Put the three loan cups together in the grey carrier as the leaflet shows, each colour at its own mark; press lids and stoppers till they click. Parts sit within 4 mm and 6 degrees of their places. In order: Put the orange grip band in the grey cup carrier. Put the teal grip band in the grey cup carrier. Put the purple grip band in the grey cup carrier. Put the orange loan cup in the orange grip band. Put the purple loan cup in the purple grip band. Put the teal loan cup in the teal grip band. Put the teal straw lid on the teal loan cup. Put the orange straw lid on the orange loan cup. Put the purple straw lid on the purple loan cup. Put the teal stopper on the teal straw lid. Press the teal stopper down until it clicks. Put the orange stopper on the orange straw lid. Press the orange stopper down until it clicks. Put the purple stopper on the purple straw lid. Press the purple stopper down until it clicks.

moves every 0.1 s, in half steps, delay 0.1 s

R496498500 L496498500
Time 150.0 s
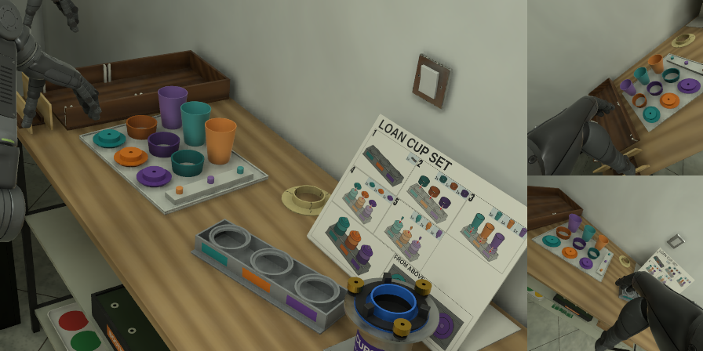C530 R420648559500600500582500557096t515488623i521606624m504606625r487607622l472604602e406658494 L391646659500600500418500443096t515512623i521394624m504394625r487393622l472396602e312638680

B501498500
B502493499
B504486499
B507478498
B510471498
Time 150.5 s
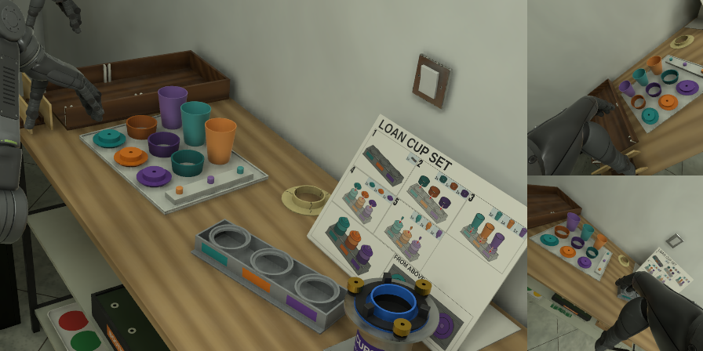C530 R422648557500600500583500556096t515488623i521606624m504606625r487607622l472604602e408658492 L394646657500600500418500443096t515512623i521394624m504394625r487393622l472396602e315638678

B512464497
B513458496
B515453496
B517447496
R500498498 B518443495
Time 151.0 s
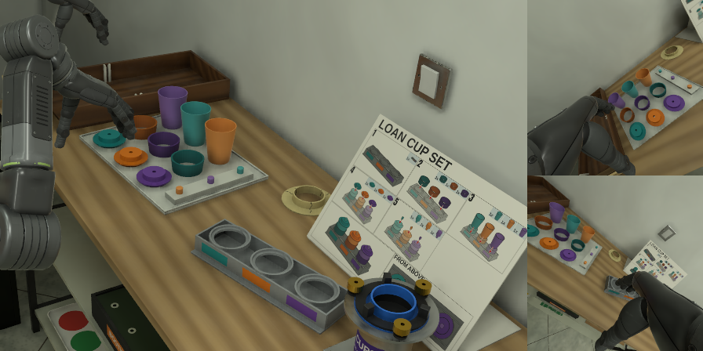C530 R438648543500600500583500556096t515488623i521606624m504606625r487607622l472604602e424658477 L411646643500600500417500444096t515512623i521394624m504394625r487393622l472396602e333638664

B519438495
L500498498 B521436495
B521434494
B521433494
B521432494
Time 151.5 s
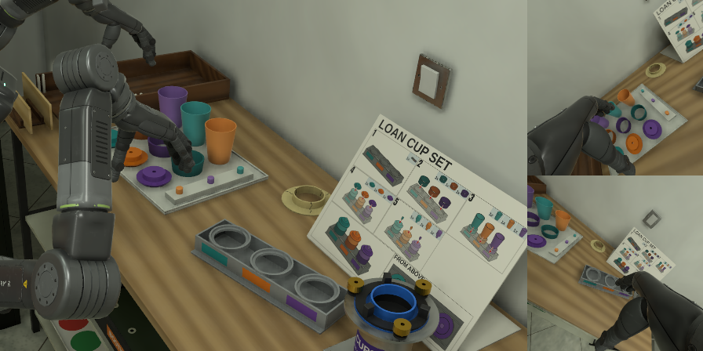C530 R469648516500600500584500554096t515488623i521606624m504606625r487607622l472604602e449658453 L444646617500600500416500446096t515512623i521394624m504394625r487393622l472396602e362638642

B522432494
B522433495
B521434495
B520437495
B519440495
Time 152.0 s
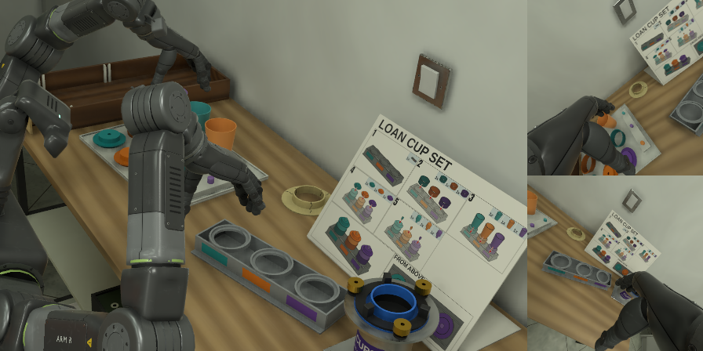C530 R497648489500600500585500552096t515488623i521606624m504606625r487607622l472604602e477658427 L474646590500600500415500448096t515512623i521394624m504394625r487393622l472396602e394638617

B517446495
B516450495
B515454496
B513461497
B511467497
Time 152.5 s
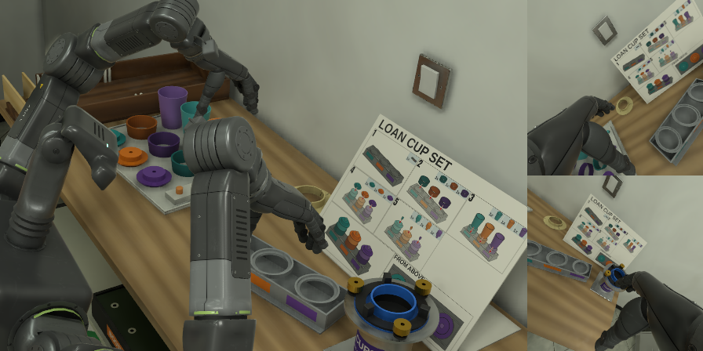C530 R519648468500600500586500551096t515488623i521606624m504606625r487607622l472604602e498658405 L498646569500600500414500449096t515512623i521394624m504394625r487393622l472396602e418638597

B508474498
B506481499
B504488499
hold
hold
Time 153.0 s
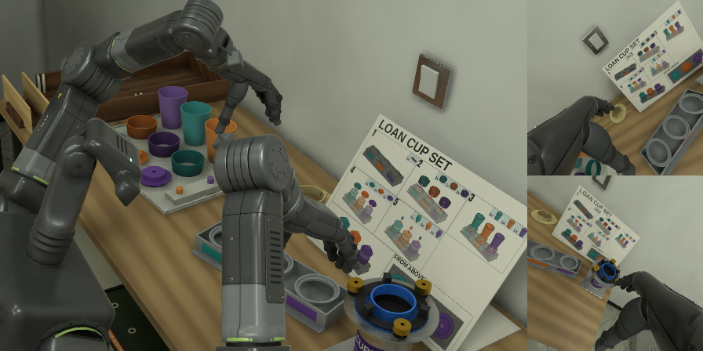C530 R527648459500600500587500550096t515488623i521606624m504606625r487607622l472604602e508658395 L507646561500600500413500450096t515512623i521394624m504394625r487393622l472396602e429638588

hold
hold
hold
hold
Lr500502500
